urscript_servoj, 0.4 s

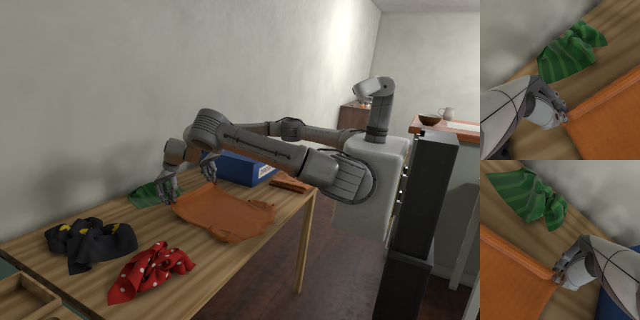R joints 82 37 -77 52 -97 69 -148, 761 -134 843, -34 0 -94, 94 1 -34, 0, tips 17 41 134, 25 55 136, 6 53 136, -11 51 132. L joints 100 39 -114 79 98 -48 59, 760 153 844, -34 0 -94, -94 -1 34, 0, tips 17 -41 135, 26 -57 136, 5 -55 136, -11 -52 132. Torso joints 627. Base. Camera -65 1065 1426, 47 -83 -31, -86 -51 7
servoj([1.4248, 0.6500, -1.3433, 0.9106, -1.6883, 1.2123, -2.5858]) # right
rq_move(255) # right
set_thumb([0.017, 0.041, 0.134]) # right
set_index([0.025, 0.055, 0.136]) # right
set_middle([0.006, 0.053, 0.136]) # right
set_ring([-0.011, 0.051, 0.132]) # right
servoj([1.7381, 0.6871, -1.9896, 1.3787, 1.7124, -0.8440, 1.0216]) # left
rq_move(255) # left
set_thumb([0.017, -0.041, 0.135]) # left
set_index([0.026, -0.057, 0.136]) # left
set_middle([0.005, -0.055, 0.136]) # left
set_ring([-0.011, -0.052, 0.132]) # left
set_torso([0.627])
set_base([0.000, 0.000, 0.0000])

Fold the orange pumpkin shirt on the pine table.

servoj([1.4049, 0.6021, -1.3450, 0.8258, -1.6911, 1.1814, -2.6271]) # right
set_thumb([0.023, 0.084, 0.110]) # right
set_index([0.019, 0.031, 0.123]) # right
set_middle([0.005, 0.038, 0.127]) # right
servoj([1.6902, 0.6517, -1.9782, 1.3049, 1.7092, -0.8353, 0.9887]) # left
set_thumb([0.023, -0.086, 0.110]) # left
set_index([0.019, -0.031, 0.123]) # left
set_middle([0.006, -0.039, 0.127]) # left
